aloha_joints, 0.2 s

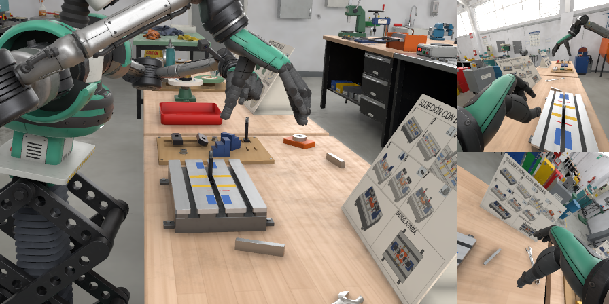R joints 116 90 -77 112 -93 83 -158, 467 -400 258, 0 1 -100, 100 0 0, 96, tips 15 -12 123, 21 106 124, 4 106 125, -13 107 122, -28 104 102. L joints 47 66 -35 121 123 -42 -11, 434 71 186, -18 -72 -67, -66 60 -46, 13, tips 15 -27 124, 15 -67 126, 7 -43 74, -10 -40 66, -21 -39 60. Torso joints 202. Base. Camera 403 -1261 437, 1 96 -27, 100 0 4
[0.820, 1.144, -0.604, 2.119, 2.146, -0.736, -0.188, 0.13, 0.015, -0.027, 0.124, 0.015, -0.067, 0.126, 0.007, -0.043, 0.074, -0.010, -0.040, 0.066, -0.021, -0.039, 0.060, 2.027, 1.563, -1.338, 1.949, -1.616, 1.447, -2.753, 1.00, 0.015, -0.012, 0.123, 0.021, 0.106, 0.124, 0.004, 0.106, 0.125, -0.013, 0.107, 0.122, -0.028, 0.104, 0.102, 0.202, 0.000, 0.000, 0.000]

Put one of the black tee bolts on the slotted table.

[1.018, 1.026, -0.760, 2.069, 2.106, -0.826, -0.163, 0.13, 0.015, -0.027, 0.124, 0.015, -0.067, 0.126, 0.007, -0.044, 0.074, -0.010, -0.040, 0.066, -0.021, -0.039, 0.060, 2.028, 1.563, -1.337, 1.948, -1.615, 1.447, -2.753, 1.00, 0.015, -0.012, 0.123, 0.021, 0.106, 0.124, 0.004, 0.106, 0.125, -0.013, 0.107, 0.122, -0.028, 0.104, 0.102, 0.201, 0.000, 0.000, 0.000]
